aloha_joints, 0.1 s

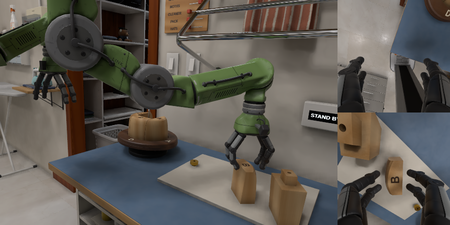R joints 46 -1 51 52 135 127 -28, 395 -525 120, 0 0 -100, -45 89 0, 59, tips 18 -37 146, 18 37 147, -18 37 147, -18 -38 147. L joints -6 -58 93 84 105 165 -159, 349 169 251, 0 0 -100, 0 -100 0, 126, tips 18 74 147, 18 -74 147, -18 -74 147, -18 74 147. Torso joints 829. Base. Camera -302 -556 403, 90 37 -21, 39 -92 4
[-0.102, -1.010, 1.619, 1.458, 1.832, 2.877, -2.779, 1.00, 0.018, 0.074, 0.147, 0.018, -0.074, 0.147, -0.018, -0.074, 0.147, -0.018, 0.074, 0.147, 0.805, -0.022, 0.890, 0.906, 2.353, 2.218, -0.486, 0.46, 0.018, -0.037, 0.146, 0.018, 0.037, 0.147, -0.018, 0.037, 0.147, -0.018, -0.038, 0.147, 0.829, 0.000, 0.000, 0.000]

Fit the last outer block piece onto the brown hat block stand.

[-0.102, -1.010, 1.619, 1.458, 1.832, 2.877, -2.779, 1.00, 0.018, 0.074, 0.147, 0.018, -0.074, 0.147, -0.018, -0.074, 0.147, -0.018, 0.074, 0.147, 0.805, -0.009, 0.836, 0.910, 2.393, 2.155, -0.446, 0.39, 0.018, -0.032, 0.146, 0.018, 0.032, 0.147, -0.018, 0.032, 0.147, -0.018, -0.033, 0.147, 0.829, 0.000, 0.000, 0.000]
